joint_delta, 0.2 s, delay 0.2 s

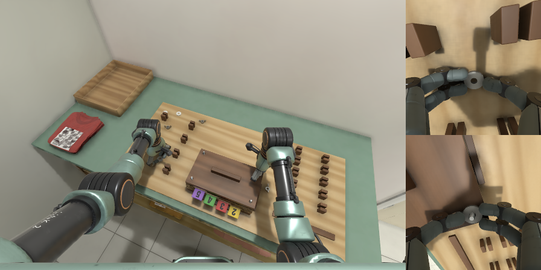R joints 7 -3 93 -3 -101 38, 460 -219 920, 0 0 -100, 78 -62 0, 17, tips 0 -20 129, 12 15 131, -12 15 131. L joints 35 -4 36 -4 -70 -31, 570 196 828, 1 0 -100, -83 56 0, 19, tips 0 20 129, 12 -15 130, -12 -15 130. Torso joints 890. Base. Head 0 54. Camera 127 0 1641, 58 0 -81, 0 -100 0

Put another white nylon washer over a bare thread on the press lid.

R500500502500498500507t500496500i500504500m500504500 L442495674495385492484t500493498i500506498m500506498 B500500500
